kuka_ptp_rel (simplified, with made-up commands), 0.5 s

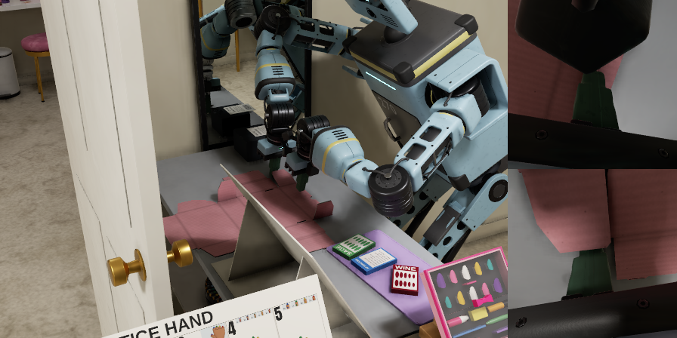R joints 142 13 -135 108 97 -58 -17, 459 -120 16, 5 -19 -98, 98 21 1, 0. L joints 92 28 -74 116 66 -86 3, 428 26 34, 6 -28 -96, -98 -19 -1, 0. Torso joints 352. Base. Camera 1030 1489 875, -27 -85 -44, -95 32 -3

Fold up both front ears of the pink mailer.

R: PTP_REL {A1 0.11, A2 -1.64, A3 -1.50, A4 -1.06, A5 1.09, A6 -3.53, A7 5.16}
R: GRIP(0.4)
L: PTP_REL {A1 5.79, A2 8.42, A3 3.33, A4 4.41, A5 10.32, A6 -10.06, A7 -7.13}
